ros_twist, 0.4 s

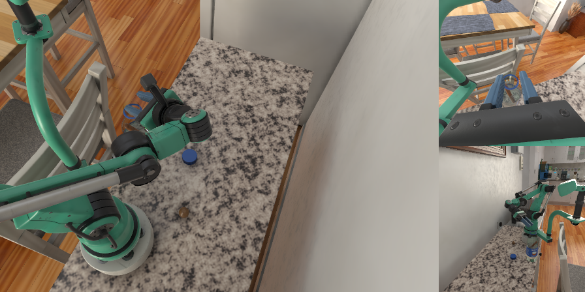R 129 165 1047, -35 80 -50, 85 49 20, 25. Camera 96 -217 1534, 25 43 -87, 91 -41 6

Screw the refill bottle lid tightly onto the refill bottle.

twist: {linear: {x: 0.015, y: -0.022, z: 0.002}, angular: {x: -0.31, y: -0.62, z: 0.18}}
gripper: {position: 0.025}
